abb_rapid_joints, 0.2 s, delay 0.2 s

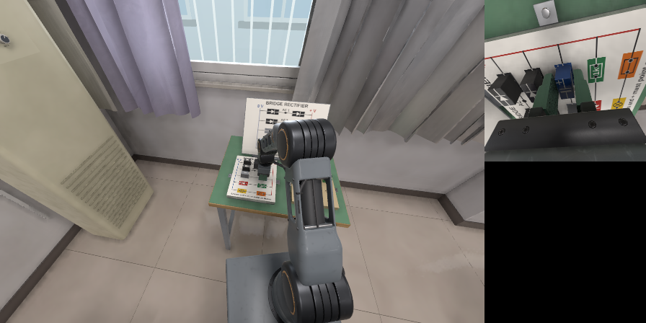R joints -1 38 101 0 41 107, 530 4 869, 0 0 -100, -96 27 0, 25. Torso joints 501. Base. Camera 20 158 1529, 68 -7 -73, -10 -99 0
MoveAbsJ [-0.6,38.3,100.8,-0.3,40.8,106.5], vmax, fine, tool0;
g_MoveTo 25.2;
Set_torso [501.1];
Set_base [0.0,0.0,0.0];

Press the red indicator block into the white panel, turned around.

MoveAbsJ [3.1,32.6,103.2,-0.3,44.2,102.8], vmax, fine, tool0;
g_MoveTo 30.2;
Set_base [0.1,0.0,0.0];
